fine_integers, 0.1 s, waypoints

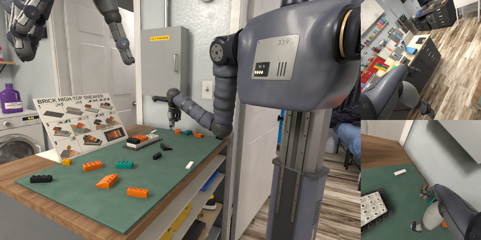R 54 -654 82, 1 0 -100, -57 -82 0, 71, tips 15 4 124, 24 90 125, 6 90 126, -10 41 66, -22 39 59. L 606 54 398, 0 0 -100, -100 0 0, 96, tips 15 12 123, 21 -106 124, 4 -106 125, -13 -107 122, -28 -104 102. Base. Camera 651 352 371, -54 -82 -21, -84 54 2
5363,-65375,8230,-29982,9298,-133,7119,1498,364,12407,2356,8979,12515,634,8987,12551,-953,4063,6615,-2151,3928,5933,60636,5357,39806,22213,-22206,2,9600,1510,1198,12309,2107,-10566,12423,400,-10620,12530,-1251,-10689,12155,-2812,-10439,10221,0,0,0

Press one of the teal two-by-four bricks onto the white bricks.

-4849,-67143,6537,-27192,15674,-104,7135,1545,356,12421,2339,9017,12498,631,9005,12552,-956,4063,6532,-2113,3995,5783,60645,5358,39782,22218,-22206,-2,9600,1510,1198,12309,2107,-10566,12423,400,-10620,12530,-1251,-10689,12155,-2812,-10439,10221,-18,-1,-1
